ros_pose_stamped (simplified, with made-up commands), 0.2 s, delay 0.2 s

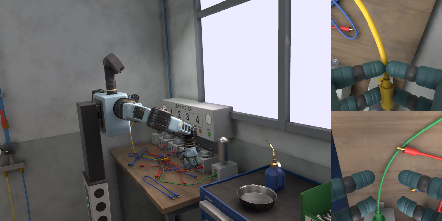R 355 -357 104, -1 0 -100, 1 100 0, 23, tips 19 -20 109, 19 20 109, -19 20 109, -19 -20 109. L 360 510 210, -2 -5 -100, -23 97 -5, 0, tips 19 7 107, 19 -10 107, -19 -11 107, -19 12 107. Base. Camera -317 -1503 674, 42 89 -17, 89 -44 -7
right_pose: {position: {x: 0.3547, y: -0.3570, z: 0.1036}, orientation: {x: -0.004, y: -1.000, z: -0.002, w: 0.006}}
right_gripper: {position: 0.0233}
right_thumb: {thumb_x: 0.0186, thumb_y: -0.0198, thumb_z: 0.1090}
right_index: {index_x: 0.0186, index_y: 0.0197, index_z: 0.1092}
right_middle: {middle_x: -0.0186, middle_y: 0.0197, middle_z: 0.1092}
right_ring: {ring_x: -0.0186, ring_y: -0.0199, ring_z: 0.1093}
left_pose: {position: {x: 0.3602, y: 0.5102, z: 0.2104}, orientation: {x: 0.114, y: -0.993, z: 0.026, w: 0.013}}
left_gripper: {position: 0.0000}
left_thumb: {thumb_x: 0.0186, thumb_y: 0.0065, thumb_z: 0.1066}
left_index: {index_x: 0.0186, index_y: -0.0095, index_z: 0.1066}
left_middle: {middle_x: -0.0186, middle_y: -0.0114, middle_z: 0.1072}
left_ring: {ring_x: -0.0186, ring_y: 0.0121, ring_z: 0.1073}
base: {forward: 0.0000, left: 0.0000, turn_left: 0.000}

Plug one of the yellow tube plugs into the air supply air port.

right_pose: {position: {x: 0.3548, y: -0.3570, z: 0.1034}, orientation: {x: -0.004, y: -1.000, z: -0.002, w: 0.007}}
right_gripper: {position: 0.0235}
right_thumb: {thumb_x: 0.0186, thumb_y: -0.0200, thumb_z: 0.1090}
right_index: {index_x: 0.0186, index_y: 0.0203, index_z: 0.1092}
right_middle: {middle_x: -0.0186, middle_y: 0.0205, middle_z: 0.1093}
right_ring: {ring_x: -0.0186, ring_y: -0.0203, ring_z: 0.1095}
left_pose: {position: {x: 0.4125, y: 0.5202, z: 0.0800}, orientation: {x: 0.013, y: -1.000, z: 0.001, w: 0.019}}
left_thumb: {thumb_x: 0.0186, thumb_y: -0.0086, thumb_z: 0.0925}
left_index: {index_x: 0.0186, index_y: 0.0130, index_z: 0.0823}
left_middle: {middle_x: -0.0186, middle_y: 0.0114, middle_z: 0.0823}
left_ring: {ring_x: -0.0186, ring_y: -0.0108, ring_z: 0.0824}
base: {forward: -0.0001, left: 0.0000, turn_left: 0.000}
